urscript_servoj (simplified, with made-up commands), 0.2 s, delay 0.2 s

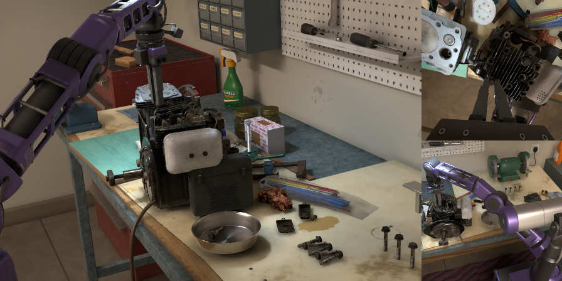R joints -34 57 30 29 -25 95 -143, 519 451 256, 3 4 -100, 20 -98 -4, 12. Torso joints 117. Camera 34 -1009 663, 37 87 -32, 91 -41 -7
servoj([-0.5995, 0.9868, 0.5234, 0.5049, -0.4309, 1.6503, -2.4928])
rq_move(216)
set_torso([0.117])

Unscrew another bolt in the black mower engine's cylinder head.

servoj([-0.6168, 0.9854, 0.4604, 0.4963, -0.3801, 1.6477, -2.0153])
rq_move(169)
